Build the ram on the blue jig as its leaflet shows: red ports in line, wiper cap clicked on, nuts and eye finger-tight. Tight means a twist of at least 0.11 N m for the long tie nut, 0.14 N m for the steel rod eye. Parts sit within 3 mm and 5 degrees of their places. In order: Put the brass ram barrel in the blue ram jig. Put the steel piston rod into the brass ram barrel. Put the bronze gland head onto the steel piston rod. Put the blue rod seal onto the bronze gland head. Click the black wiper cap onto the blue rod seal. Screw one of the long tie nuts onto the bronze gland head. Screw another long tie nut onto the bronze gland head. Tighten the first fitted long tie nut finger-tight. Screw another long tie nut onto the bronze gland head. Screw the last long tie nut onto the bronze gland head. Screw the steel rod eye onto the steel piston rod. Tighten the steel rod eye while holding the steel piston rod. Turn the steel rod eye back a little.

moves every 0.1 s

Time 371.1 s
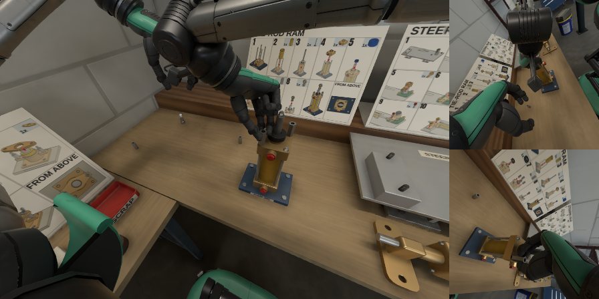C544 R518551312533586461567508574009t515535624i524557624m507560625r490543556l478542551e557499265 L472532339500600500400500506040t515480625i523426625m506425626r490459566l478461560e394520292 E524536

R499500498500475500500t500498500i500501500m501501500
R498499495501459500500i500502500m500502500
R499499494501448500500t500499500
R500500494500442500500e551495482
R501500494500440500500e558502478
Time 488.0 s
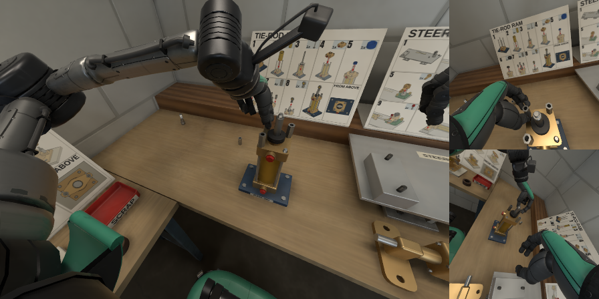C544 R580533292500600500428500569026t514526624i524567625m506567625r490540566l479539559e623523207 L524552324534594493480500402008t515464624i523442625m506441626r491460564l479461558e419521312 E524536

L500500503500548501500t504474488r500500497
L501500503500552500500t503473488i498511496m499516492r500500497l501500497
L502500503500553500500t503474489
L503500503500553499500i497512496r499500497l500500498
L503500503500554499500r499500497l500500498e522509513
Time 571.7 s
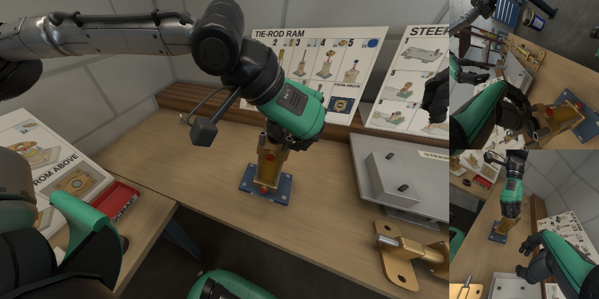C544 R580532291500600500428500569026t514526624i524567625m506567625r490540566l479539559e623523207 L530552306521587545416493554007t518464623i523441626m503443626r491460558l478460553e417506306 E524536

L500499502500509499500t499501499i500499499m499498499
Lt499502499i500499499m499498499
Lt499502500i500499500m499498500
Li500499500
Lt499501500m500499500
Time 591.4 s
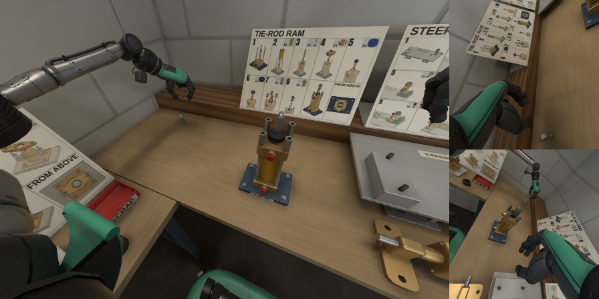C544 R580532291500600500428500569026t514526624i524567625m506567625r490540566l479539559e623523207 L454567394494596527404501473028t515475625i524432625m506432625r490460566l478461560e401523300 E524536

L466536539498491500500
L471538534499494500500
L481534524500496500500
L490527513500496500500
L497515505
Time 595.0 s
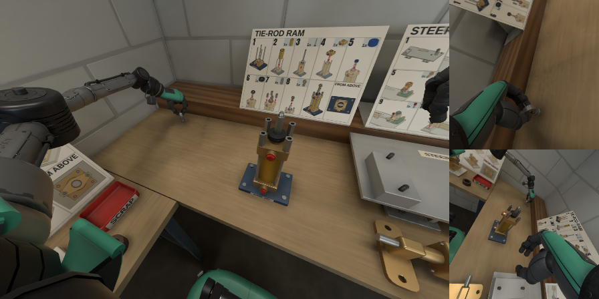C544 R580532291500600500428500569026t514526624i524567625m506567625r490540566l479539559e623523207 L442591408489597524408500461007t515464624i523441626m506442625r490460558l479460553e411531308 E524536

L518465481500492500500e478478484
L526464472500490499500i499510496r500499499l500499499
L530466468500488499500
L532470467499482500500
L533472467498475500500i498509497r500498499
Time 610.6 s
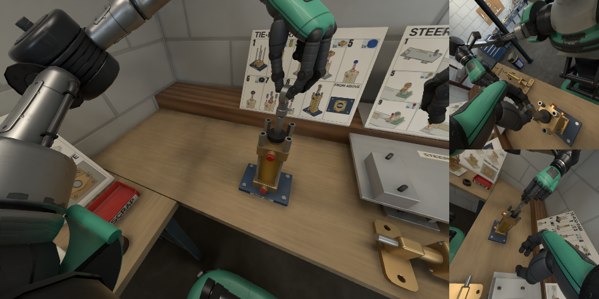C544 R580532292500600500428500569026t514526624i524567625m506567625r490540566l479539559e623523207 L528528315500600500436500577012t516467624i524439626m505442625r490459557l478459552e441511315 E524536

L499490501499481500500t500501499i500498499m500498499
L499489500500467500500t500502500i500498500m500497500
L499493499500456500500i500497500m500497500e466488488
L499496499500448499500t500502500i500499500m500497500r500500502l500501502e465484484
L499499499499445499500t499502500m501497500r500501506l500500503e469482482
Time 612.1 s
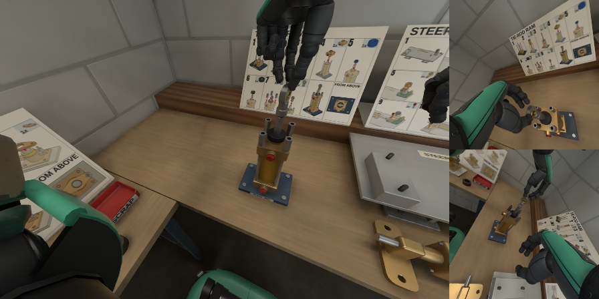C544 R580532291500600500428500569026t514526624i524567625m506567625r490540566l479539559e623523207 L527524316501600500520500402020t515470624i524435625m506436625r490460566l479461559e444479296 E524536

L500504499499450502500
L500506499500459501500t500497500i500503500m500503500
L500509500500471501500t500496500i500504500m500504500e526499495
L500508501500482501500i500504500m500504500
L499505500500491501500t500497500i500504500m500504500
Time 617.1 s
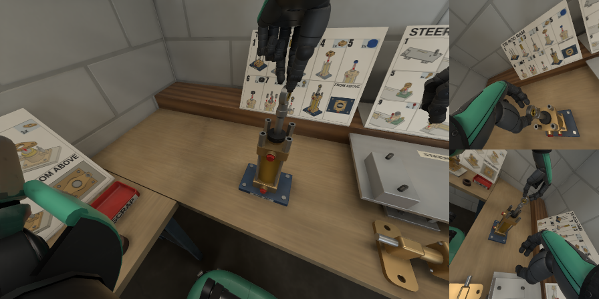C544 R580532292500600500428500569026t514526624i524567625m506567625r490540566l479539559e623523207 L527525316501600499506499400020t515470624i523436626m506436625r491460566l479461560e440481297 E524536

L500500499500442502500e553479480
L500502499500447502500
L501505499500454501500t500498501i500504500m500502501
L500509500499466501500t500496501i500506500m500504501e529501496
L499509501499478501500t500495500i500507499m500505500
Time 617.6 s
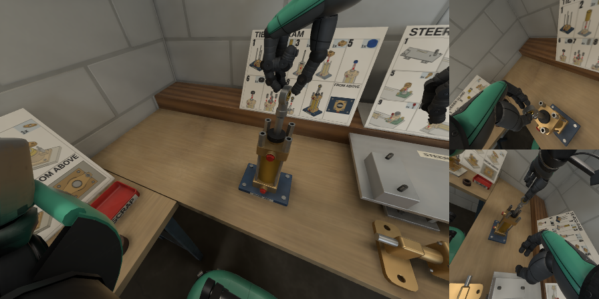C544 R580532292500600500428500569026t514526624i524567625m506567625r490540566l479539559e623523207 L527527315500600500575500434014t515468625i524440626m506438626r491460566l479461560e461476291 E524536

L499505500500489500500t500494500i500502500m500506500
L500502499500498500500t500498500m500506500
L500501499500513500500t500497499i500502499m500501499
L500503500500528500500t501487495i499508497m499505496r500500499l500500499
L499502500500543500500t502477491i498512495m499510494r500500497l500500497e465501506
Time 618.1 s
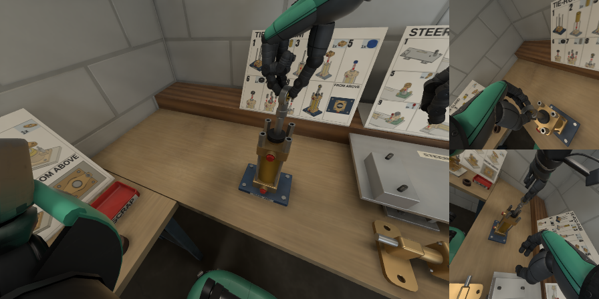C544 R580532292500600500428500569026t514526624i524567625m506567625r490540566l479539559e623523207 L527529316500600500561500421009t515466624i524441625m506442624r491460565l479461559e459476292 E524536

L499501500500553500500t503471487i497516494m499512494
L499501499501558500500t503472488r500500497l501500497
L499501500501559500500r499500497e447520516
L499501500501559500500t502473488l501499498
L499501500501559500500m500511495r500500497l500500498e452533516
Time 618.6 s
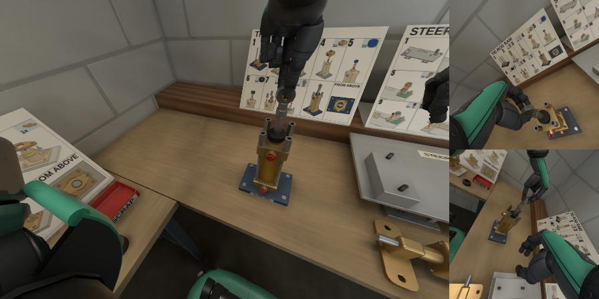C544 R580532291500600501428500569026t514526624i524567625m506567625r490540566l479539559e623523207 L527528315499600500466500406008t516465624i524442625m506443624r490460560l479460555e436483299 E524536

L499501500500559500500
L499501501500559500500r500499497l500500498e467537514
L500501501500559499500
L500501501500559499500
L499501501500559499500r500499499l500499499e502530516
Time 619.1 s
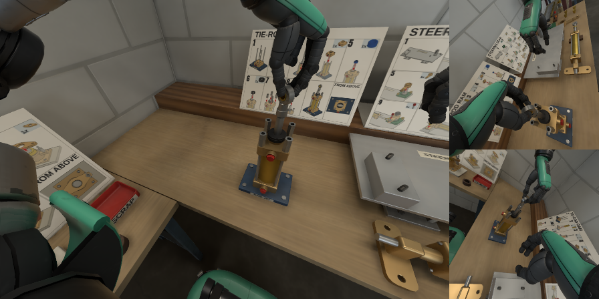C544 R580532292500600500428500569026t514526624i524567625m506567625r490540566l479539559e623523207 L528529315499600501402500481008t516465624i524442625m507443624r490459557l479460553e422501306 E524536

L500501501500559500500
L500501501500559500500
L500501501500558500500m499511495r499499499l500499499e536516517
L500501501499550500500
L501501500499540500500t501479492i497512495m499508496
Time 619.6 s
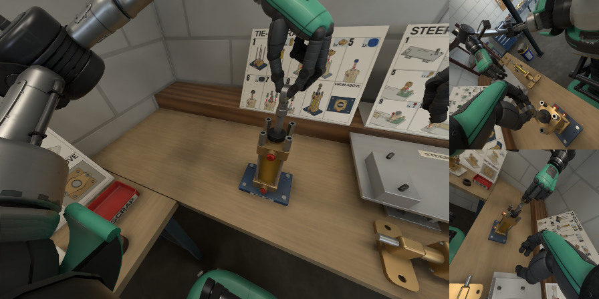C544 R580532291500600500428500569026t514526624i524567625m506567625r490540566l479539559e623523207 L527528315501600500427500569008t516465624i524442626m507442624r490458556l478458551e435510314 E524536

L500501500500524500500t500493498i499504499m500503499r501500500
L500500500500509500500t500501500i500499500m500499500l500501501
L499496501500495501500t500501500i500499500e498494498
L500491501500485501500t500501500i500498500m500498500e489490495
L500489500500471500500t500502500i500498500m500498500
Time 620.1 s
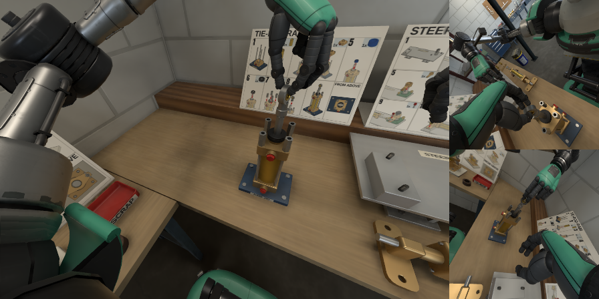C544 R580532291500600500428500569026t514526624i524567625m506567625r490540566l479539559e623523207 L528526315500600500427500569012t516467624i524439626m507440625r491458556l478459552e439509314 E524536

L499492499500458500500t500504500i500496500m500496500r500501502l501500501
L498496499500449500500t499504500r499501502e463487485
L499498499500446499500r499502506l501501505e466483482
L500499499500444499500i499499500r500501504
L500499499499444499500
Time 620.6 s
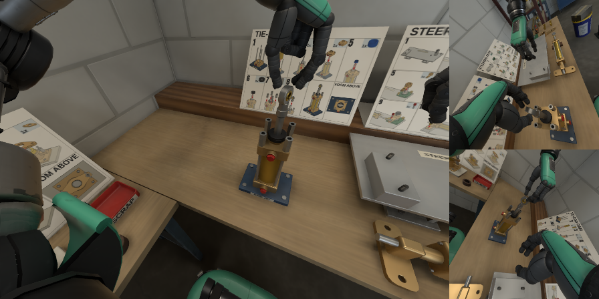C544 R580532291500600500428500569026t514526624i524567625m506567625r490540566l479539559e623523207 L527525315499600500401499484020t515471624i524435626m507436625r490460562l479460557e424502308 E524536

L500499499500444499500r500500502l500500502e496470481
L500499500500444500500l500500502
L500499499500444500500r500500502
L501500499500443500500r500500502e531463483
L501500500500443501500r500500502l501501501e541469488
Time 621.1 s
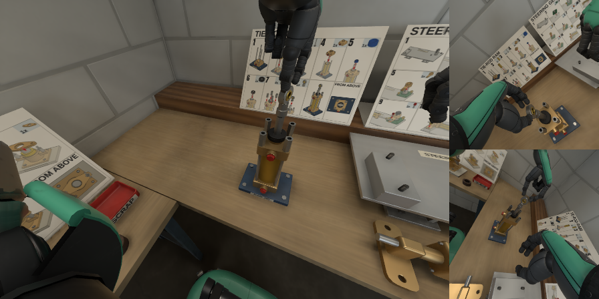C544 R580532291500600500428500569026t514526624i524567625m506567625r490540566l479539559e623523207 L527525315501600499459500409021t515471624i523435626m507436625r490460565l478460559e429486299 E524536

L500499500500443501500r500500502
L500500500500443501500
L500500500500444501500e552479483
L501503499500449502500
L501505499500456502500t500497500i500504500m500502501e541491487
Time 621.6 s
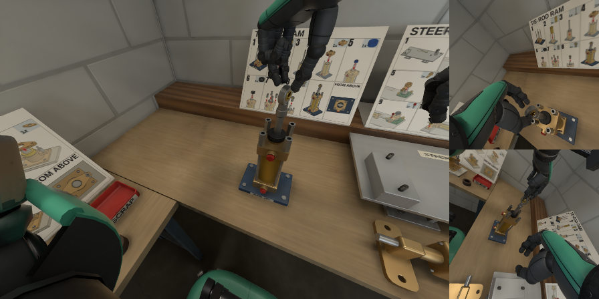C544 R580532291500600500428500569026t514526624i524567625m506567625r490540566l479539559e623523207 L527525315500600500550500413020t515471624i523435626m507436625r490460566l479461560e452476293 E524536

L500508499499467501500t500495500i500506500m500504501
L499508500500479500500t500495500i500507500m500505500
L499506500500489500500t500495500i500507500m500506500
L500502500500498500500t500498500i500502499m500506499
L500502499500513500500t501494498i499504498m500503498
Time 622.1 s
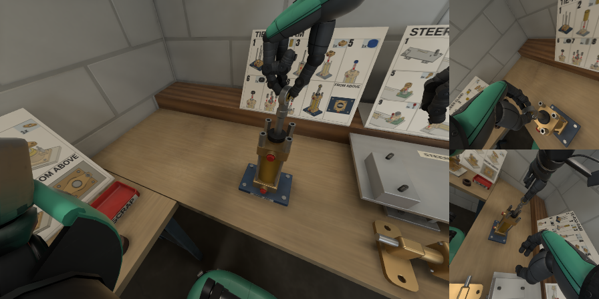C544 R580532292500600500428500569026t514526624i524567625m506567625r490540566l479539559e623523207 L527528315500600500571500430011t515468625i524442626m507442626r490460566l479461560e461476291 E524536

L500503499500528500500t502482493i498508496m499506496r500500497l500499498
L499502500500542501500t503473489i498514495m499510494l500500497e466503507
L499502500500551501500t502472488i497516494m499511495r500500497l501500497
L500501499500556500500r500500497l501500497e450515513
L500502500500558500500r500500497
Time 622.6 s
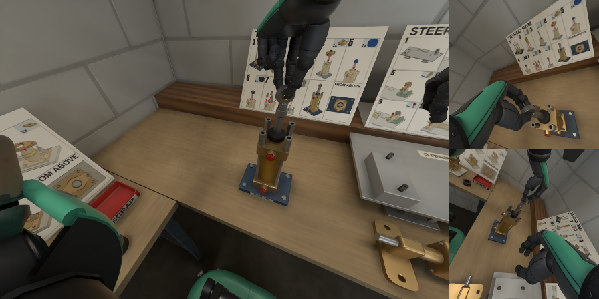C544 R580532291500600500428500569026t514526624i524567625m506567625r490540566l479539559e623523207 L527528315499600500498500400008t516465624i523442626m506443624r490460562l479461556e444479296 E524536

L499502500501558500500r500500497l500500498e450529516
L499502500501558500500r500500497l500500498
L499502499500558500500e461536515
L499502500500558500500r500499498l500499498
L499502500500557499500
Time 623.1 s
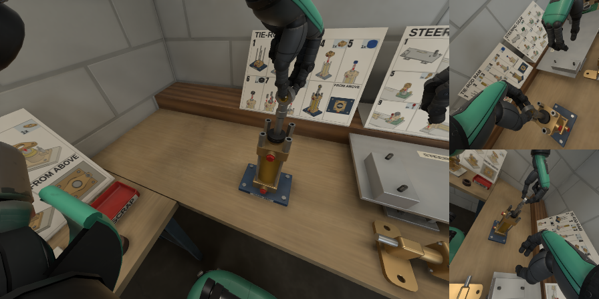C544 R580532292500600501428500569026t514526624i524567625m506567625r490540566l479539559e623523207 L528529315499600500415499447008t516465624i523442626m506443624r491460558l479460553e424495304 E524536

L499502501501557499500e493533515
L499502501501557500500r499499499l500499499
L499502501500558500500
L500502501500558500500e527518517
L500502501500554499500t501474488r500499499l500499499
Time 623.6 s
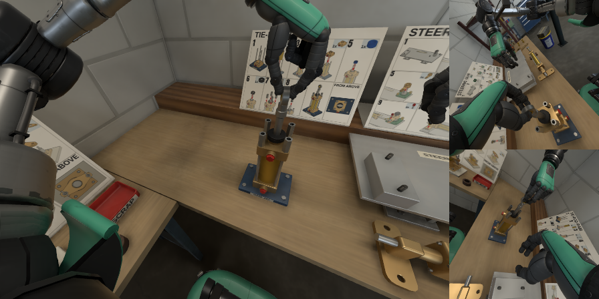C544 R580532292500600500428500569026t514526624i524567625m506567625r490540566l479539559e623523207 L528529315500600501409500542008t516465624i523442626m506443624r490458557l478459551e428508312 E524536

L500501501500536499500
hold
hold
hold
L500502501501514500500
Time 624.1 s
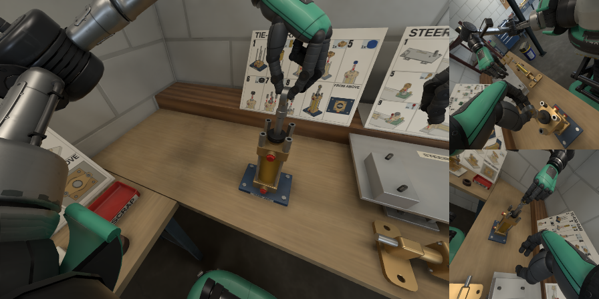C544 R580532292500600500428500569026t514526624i524567625m506567625r490540566l479539559e623523207 L528529315501600500421501562007t516465624i523442626m506443625r490458556l478458551e435510314 E524536

L500502501501525500500t500480493i498512496m500507497r500499500
L500502501500521501500t500493498i500504499m500503499
L500501501500510501500t500501500i500499500m500499500r500501500
Lr500501500
Lt500501500i499498500m500498500
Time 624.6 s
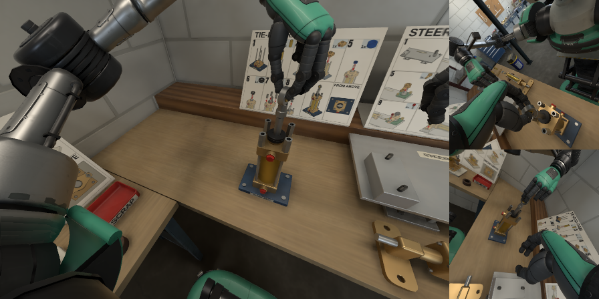C544 R580532292500600500428500569026t514526624i524567625m506567625r490540566l479539559e623523207 L528529315500600500438500579012t516467624i523440626m506441625r490458556l478458551e441512316 E524536

Lt500502500i499498500m500498500
Lt500504500i500495500m500496500r500500501l500501501
Li500495499m500495500r500502503
L500500500t499502500i501498499r500501506l500501504
L500497499500496500500r500501504
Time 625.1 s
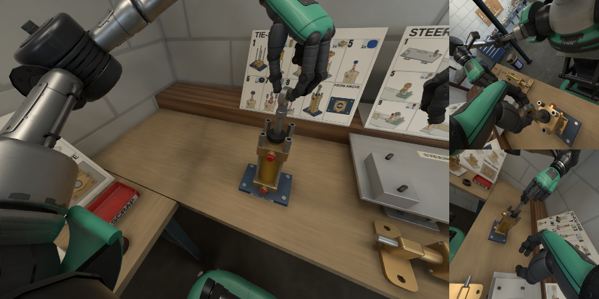C544 R580532292500600500428500569026t514526624i524567625m506567625r490540566l479539559e623523207 L528529315500600500438500578021t515471624i524435625m506436625r490460561l478459554e441512316 E524536

L500492499500489500500l501501506e490493496
L500489500500477500500i500501500r500500502e482490494
L500490500500464499500r500500502l501501503e470489490
L499493500500453499500r500500502e464486486
L498497499500447499500r500500502l500500501
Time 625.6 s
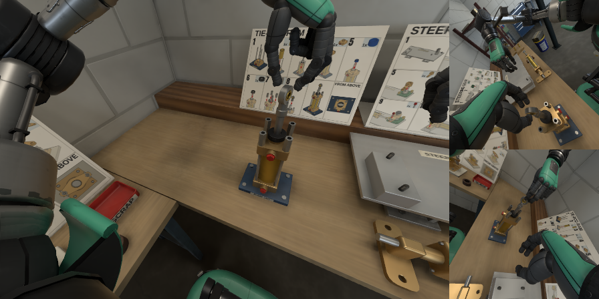C544 R580532291500600500428500569026t514526624i524567625m506567625r490540566l479539559e623523207 L528525315500600500405500532021t515471624i524436625m506435625r490460564l479461559e431506312 E524536

L499498499500444499500r500500502l500500501
L500500499500443500500r500500502
L501500499500443500500e492471481
L501499499500443499500
L500499499500443500500
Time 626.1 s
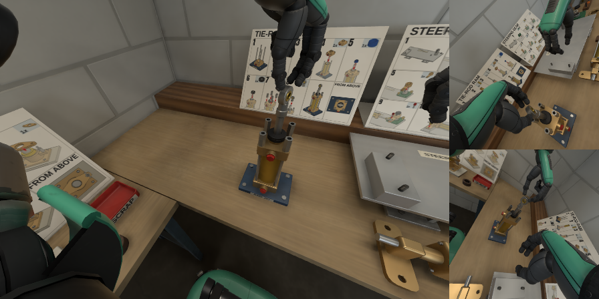C544 R580532291500600500428500569026t514526624i524567625m506567625r490540566l479539559e623523207 L527525315500600500422500438021t515471624i524436625m506435625r490460566l479461560e423495303 E524536

L500499500500443500500e527462482
L500499500500443501500e537467487
L501499500500443501500
L501500500500443501500
L500500500500442501500
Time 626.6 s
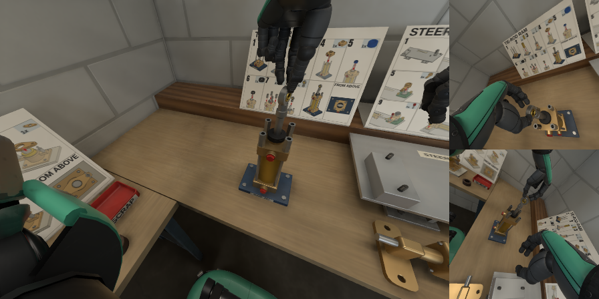C544 R580532292500600500428500569026t514526624i524567625m506567625r490540566l479539559e623523207 L527525316501600499510499400021t515471624i524436625m506435625r490460566l479461560e441480296 E524536

L500502500500445501500e550482482
L500504499500451502500
L500506499500461502500t500496500i500505500m500504500
L500509499500473501500
L500508501500484500500t500496500i500505500m500504500
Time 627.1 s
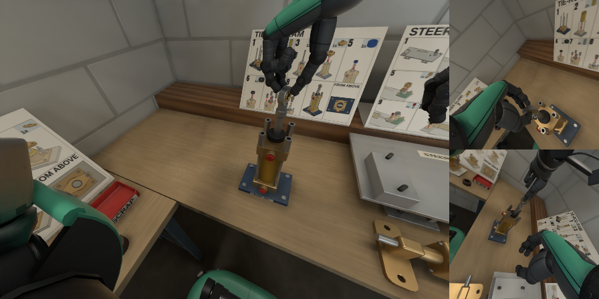C544 R580532292500600500428500569026t514526624i524567625m506567625r490540566l479539559e623523207 L527528315500600500572500430014t515468624i524440625m506439625r490460566l479461560e460476291 E524536

L500504500500493500500t500497500i500505500m500504500
L499501499499505500500t500497500i500505500m500504500e497498498
L500501499500520500500t501500500i500501500m499500500
L500502500500535500500t501489497i499505498m500503498r500500499l500500499
L500502500500548500500t502479492i497511495m500508496r500500497l500500497
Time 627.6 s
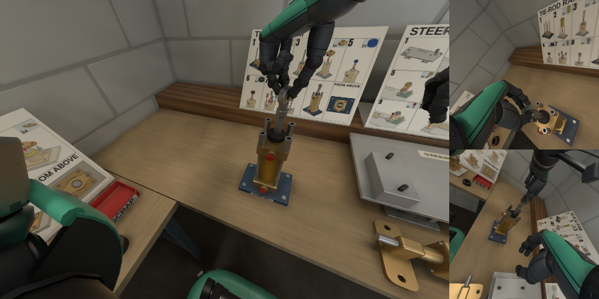C544 R580532291500600500428500569026t514526624i524567625m506567625r490540566l479539559e623523207 L527528316500600500548500412010t516466624i524442626m506442624r490460565l479461559e456476292 E524536

L499501500500555500500t502473488i497515493m499512494l501500497e452510512
L499501500501557500500t502474489i497515494r500500497
L499500499501557500500m499511495r500500497l501499498
L499501500501558500500t502474489l500500498e451531516
L499501500500558499500i497516494r500500497l500500498
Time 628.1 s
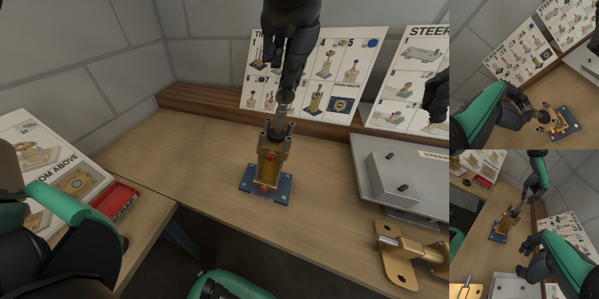C544 R580532291500600500428500569026t514526624i524567625m506567625r490540566l479539559e623523207 L528529315499600500461500408008t516465624i524442625m505443624r491460561l479460555e432485300 E524536

L499501500500557499500l500500498
L499501501500557500500t501474489r500499497l500499498e476536514
L499501501500557500500
L500501501500557500500
L500501501500557499500r499499499l500499498
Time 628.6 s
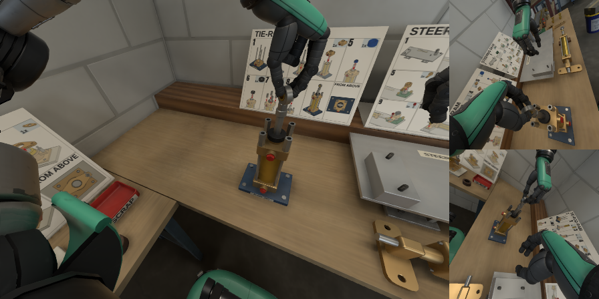C544 R580532291500600501428500569026t514526624i524567625m506567625r490540566l479539559e623523207 L528529315499600501400499494007t515465624i525443626m506443624r491459558l479459553e422502307 E524536

L500501502500557499500e522522518
L500501501499558500500
L500501501499553501500m500510496r500499499e538509514
L500501501499544500500
L500501501500531500500t501486495i498508497m500505498
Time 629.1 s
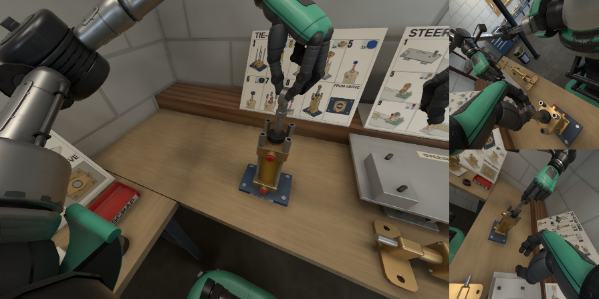C544 R580533292500600500428500569026t514526624i524567625m506567625r490540566l479539559e623523207 L528529315501600500432501573008t515465624i525443626m506443625r490458556l478459551e437510315 E524536

L500501501500516500500t499500500i499500500m499500500r500501501
L500498501500501501500t500501500i500499500m499499500
L500493501499490501500t500501500i500499500m500499500
L500490501499478501500t500501500i500498500m500498500
L500490500500464500500t500502500i500498500m500498500e473489491
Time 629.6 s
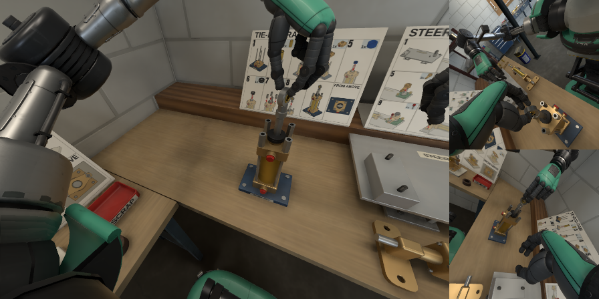C544 R580533292500600500428500569026t514526624i524567625m506567625r490540566l479539559e623523207 L528527315500600500423500563013t515467624i525440626m505440625r490459557l478459551e438510315 E524536

L499493499500454500500t500503500i500496500m500496499e464486486
L498496499500448499500t500503500i500496500m500497500r500500502l500501501e464484483
L499499499500445499500m501498500r500499504l500502505e470483482
L500499499500444499500i499499499r500501505l500501504
L500500499499444499500r500501503e491473481
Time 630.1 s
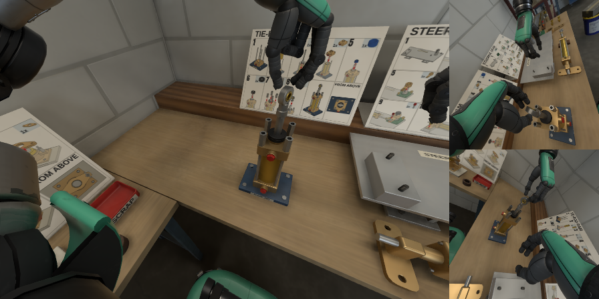C544 R580532291500600500428500569026t514526624i524567625m506567625r490540566l479539559e623523207 L528525315500600500403500476019t515470624i524436625m506436625r490459562l478460555e423501307 E524536

L501499499500444500500m500499501r500500502l500500502
L500500499500444500500r500500502
L501499500500444500500e525463483
R497500502499503503500t501499500i500501500 L500500500500444500500r500500502l501500502
R491502505497508509500 L500499500500444501500r500500502e544472490
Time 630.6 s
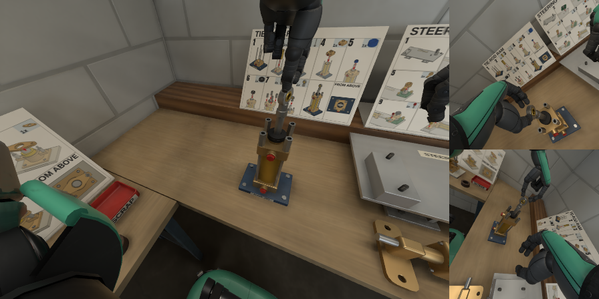C544 R579532292497600499430498571026t515526624i524568625m506567625r490540566l479539559e623523207 L527525315501600500466500406020t515471624i524436625m506435626r490459565l479460558e431484298 E524536

R487504508496511513500 L500500500500443501500
R485505509496512515500 L501500500499443501500l500500501
R484505509497513516500 L500502500499446502500e550481482
R484504509497513517500 L500504499500452502500l500501501
R484503508497513516500 L500506499500462501500t500496500i500503500m500506499e535493488
